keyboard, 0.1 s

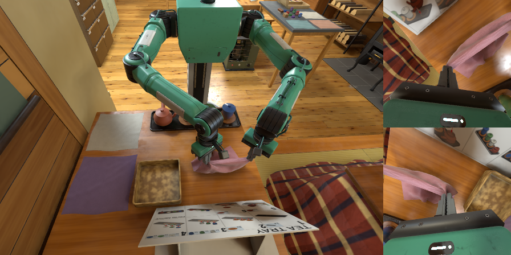R 71 601 343, 5 100 -7, -77 0 -64, 2. L 252 603 361, -5 100 -5, -76 -1 65, 2. Base. Camera 725, 2 76 65, 100 -2 0

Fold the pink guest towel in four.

R> s1 L> f1 s1 z2
